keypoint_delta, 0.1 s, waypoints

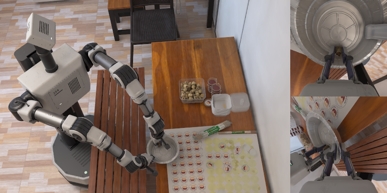R -103 1766 794, 44 77 47, -54 64 -55, 11. L -74 1773 887, 0 100 0, -86 0 -52, 20. Camera 1831, -7 82 57, 100 9 0

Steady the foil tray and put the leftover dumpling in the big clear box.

R499500502499503495504497500 L500462501503500502496501497
